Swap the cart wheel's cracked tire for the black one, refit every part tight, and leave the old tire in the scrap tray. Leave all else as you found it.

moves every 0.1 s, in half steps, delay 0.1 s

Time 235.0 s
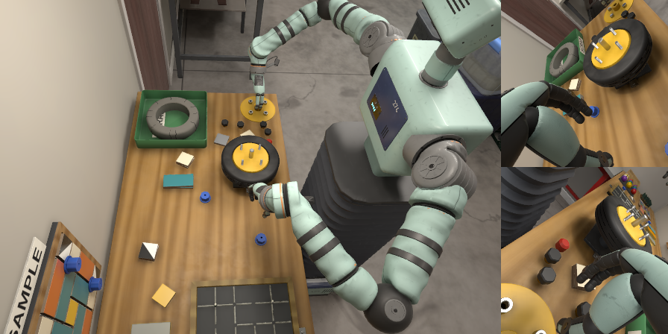C556 R533737492498600502503502400045t513511604i520568606m505568605e589655533 L528701351498600492549494413047t513491605i520431606m506431605e586665282

R512544560 L507476401504470499500
R508534537498500498500 L507478399504470499500
R505522515 L508482397504468499500
R503510505 L507486399504468501500e566458479
R502502500 L507490401504470501500
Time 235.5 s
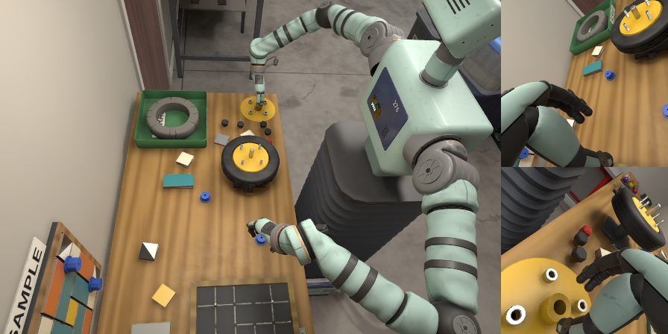C556 R535747503500600499503499400045t513511604i520568606m505568605e590663531 L530695324500600497572497431047t513491605i520431606m506431605e606651270

L507500409504472501500
L506510424502476500500
L504516452500484500500
L505516478500490500500
L503510495
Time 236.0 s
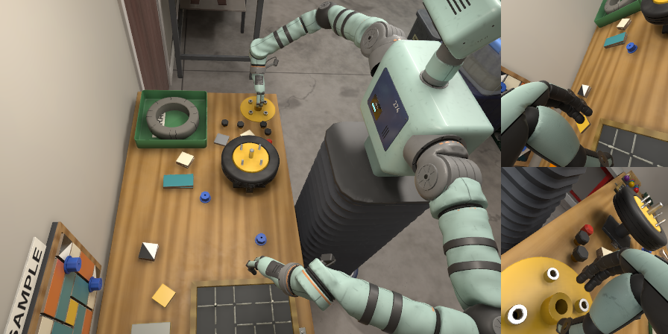C556 R535748503500600500503500400045t513511604i520568606m505568605e590663531 L531697304501600500585499448047t513491605i520431606m506431605e618643268

L502502498
hold
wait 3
R502496502 L502496502
hold
hold
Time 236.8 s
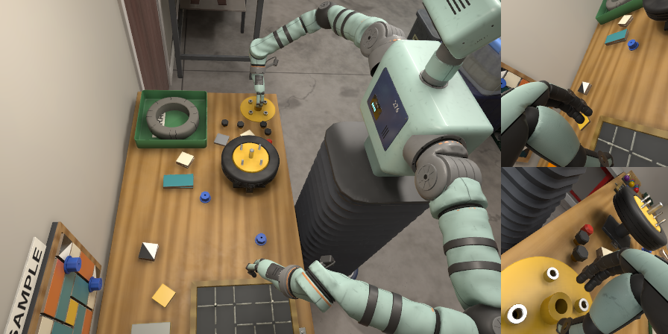C556 R535748503500600500503500400045t513511604i520568606m505568605e590663531 L531698304500600500586499449047t513491605i520431606m506431605e618643268

hold
R502506500
R503516503500502500500
R505522503
R504524501500502502500
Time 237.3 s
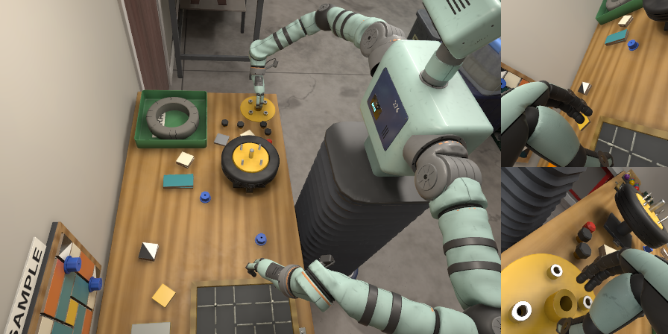C556 R535750504501600500502500400045t513511604i520568606m505568605e590665530 L531698304501600500586499449047t513491605i520431606m506431605e618643268

R504524501
R502518500t500503500i500497500m500497500
R502508500t500509500i500492500m500492500
Rt500512500i500488500m500488500
Rt500501500i500498500m500499500
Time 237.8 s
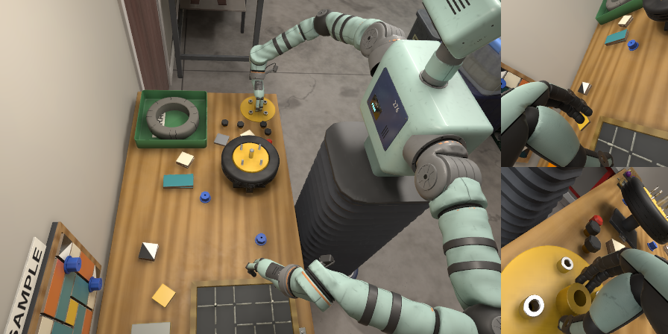C556 R535756504500600499502499400034t513516604i520563606m505563605e590669529 L531698304501600500586499449047t513491605i520431606m506431605e618643268

Rt500507499i499496499m500497499
Rt501515497i499493498m500494498
Rt502522494i499488497m500489497
Rm500491497
Rt502517495
Rt502514497i498491498m500493498
R502490498
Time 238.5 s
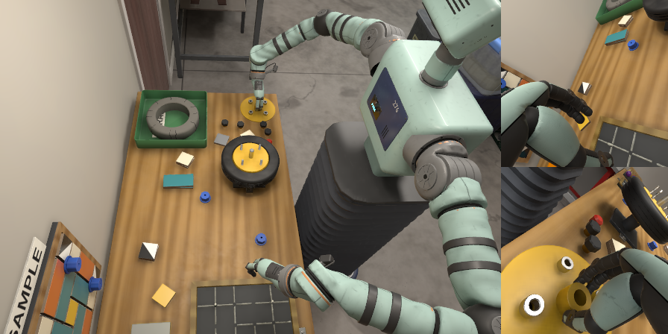C556 R535756504500600499502500400025t512520604i521559605m505558605e590669529 L531698304501600500586499449047t513491605i520431606m506431605e618643268

R502484498
R500470500t502516496
R500460500t502518495i499490498m500493498
R502450498t502520494i499489497m500491497e505464513
R503448497t502521494i499488497e503464513
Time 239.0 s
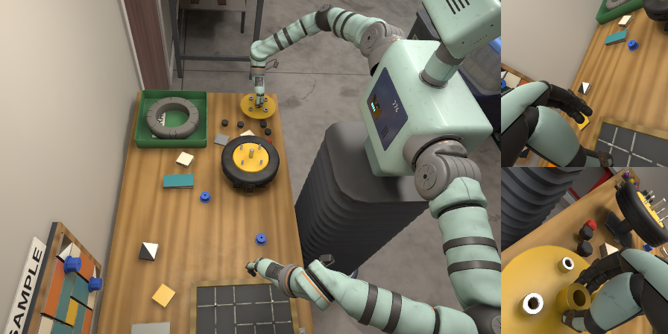C556 R535750504500600500502500400026t513520604i520559605m505558605e591665530 L531698304501600499586499449047t513491605i520431606m506431605e618643268

R501452486e500466510
R500454471
R497450456
R494450443
R494450431500498500500
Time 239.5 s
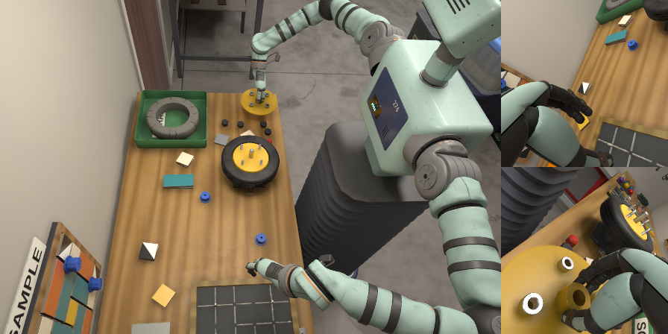C556 R534737496500600500502500400025t513520604i521558605m505558605e591656533 L531698304501600499586499449047t513491605i520431606m506431605e618643268

R494450425
R493454421
R493458419498498500500
R493460419
R491460420500498500500
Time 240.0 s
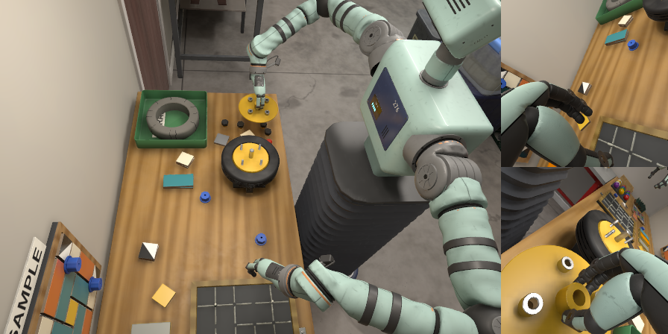C556 R532725475500600500503500400025t513520604i521558605m505558605e586652532 L531698304501600500586499449047t513491605i520431606m506431605e618643268

R491462418
R493464419498498500500e456502476
R493466419e454502474
R493468417e453506470
R492470414e449508462
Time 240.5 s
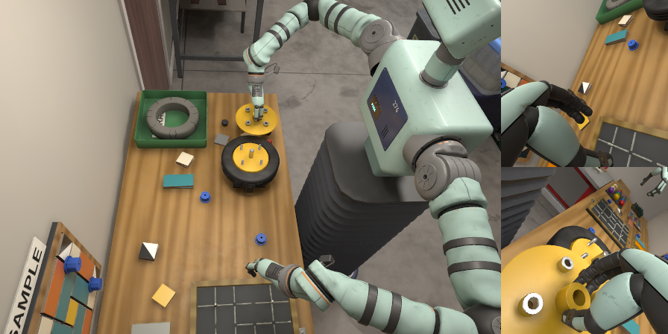C556 R529717452500600500505500400025t513520604i521558605m505558605e575653526 L531698304501600500586499449047t513491605i520431606m506431605e618643268

R492472414500498500500t503521494
R493476417
R493480419
R494486425498498502500
R495492436
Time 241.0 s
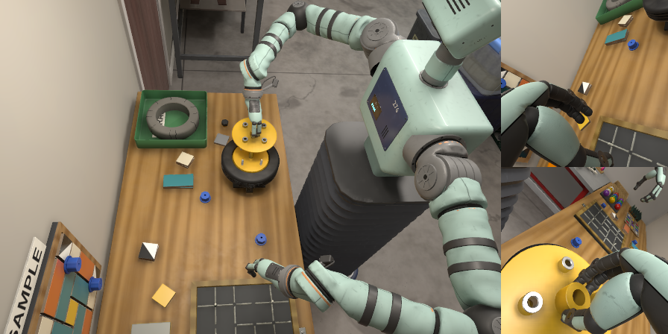C556 R526711429501600501506501400025t513521605i521559605m505558605e561656514 L531698304501600500586499449047t513491605i520431606m506431605e618643268

R496500450
R499508465
R500510482
R501508494
hold
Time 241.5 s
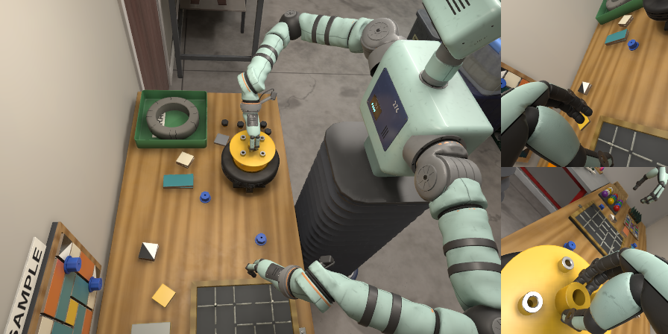C556 R525714418500600500507500400025t514521605i521559606m505558605e554659505 L531699304501600500586499449047t513491605i520431606m506431605e618643268

hold
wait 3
R503496503
hold
hold
hold
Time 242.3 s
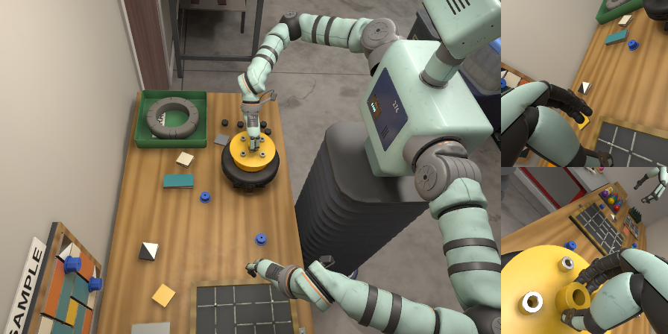C556 R525715418500600500507500400025t514521605i521559606m505558605e554660505 L531699304501600500586499449047t513491605i520431606m506431605e618643268

R502498502500496500500
R500504502500492500500
R500510500500492500500
R502512500500494500500
R502514502
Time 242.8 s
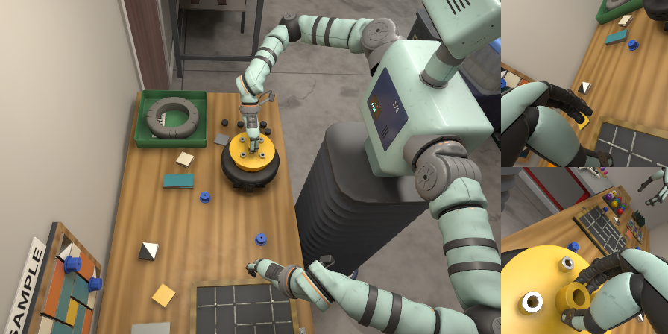C556 R525716418500600500511500401025t514521605i521559606m505558605e554661504 L531698304501600500586499449047t513491605i520431606m506431605e618643268

R502514502
R503514503
R503514503
R502512502
R502512500
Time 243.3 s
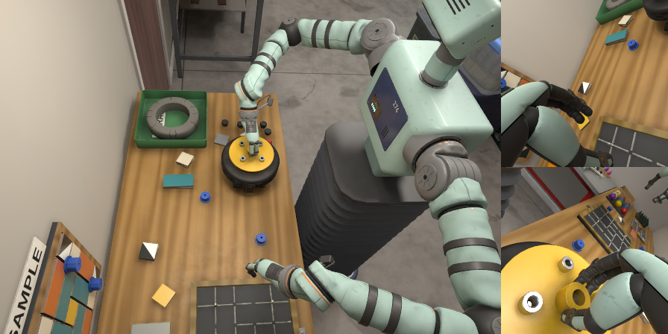C556 R524722418500600500512500401025t514521605i521559606m505558605e555665503 L531698304501600500586499449047t513491605i520431606m506431605e618643268

R502514500
R502514502
R503510503
R504506501
hold
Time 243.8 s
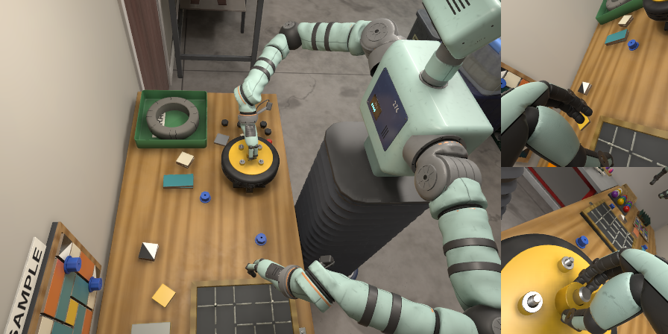C556 R524727418500600500512500401025t514521605i521559606m505558605e556667502 L531699304501600500586499449047t513491605i520431606m506431605e618643268

hold
hold
R502500502500498500500t501516496i498491498m500493498
Rt500506499i499497499m500498499
Rt500499500i500501500m500501500
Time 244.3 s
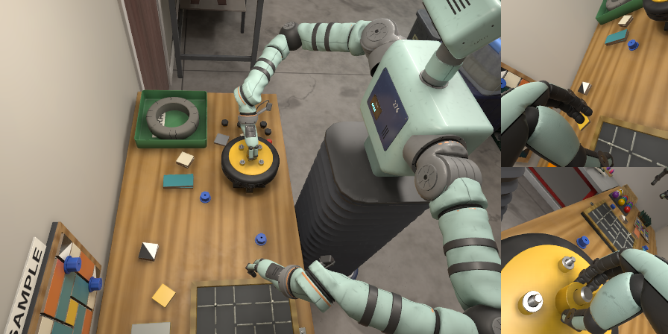C556 R524727418500600500513500401025t513520605i521559606m505558605e555668502 L531698304501600500586499449047t513491605i520431606m506431605e618643268

R502500502500502500500t500499500m500501500
Rt500498500i500502500m500502500
Rt500498500i500502500m500502500
R502486502t500495500i500506500m500506500
R503472503t500494500i500506500m500507500
